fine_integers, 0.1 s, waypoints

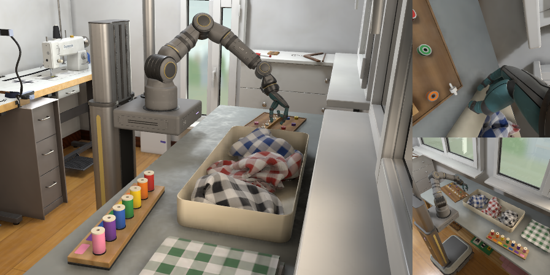R 514 127 93, -13 -39 -91, 99 1 -15, 16, tips 13 19 104, 13 59 105, 5 36 62. Base. Camera 723 -1545 580, -28 91 -32, 95 30 2
51426,12709,9334,20215,20958,-5624,1571,1274,1926,10422,1312,5899,10521,486,3615,6187,0,0,0

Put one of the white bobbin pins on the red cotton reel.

51373,13281,5073,20040,18897,-5162,1632,1283,1864,10432,1299,5988,10522,462,3617,6198,8,18,-1
